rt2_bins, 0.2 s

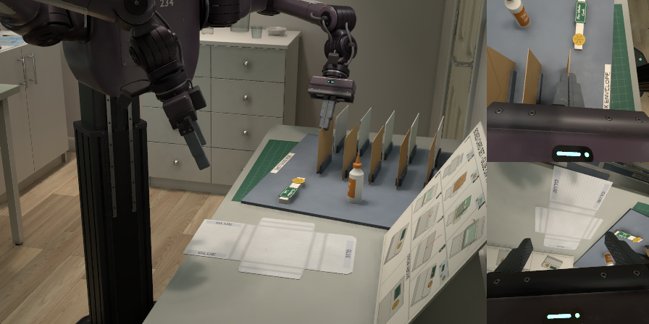R 457 -88 204, 20 33 -92, -86 51 0, 110. L 307 383 131, 29 -49 -82, -86 -51 0, 0. Base. Camera 1375 -699 600, -74 57 -36, 61 79 2

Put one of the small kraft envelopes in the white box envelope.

0 128 128 128 128 128 128 0 136 120 144 123 134 131 255 128 128 128
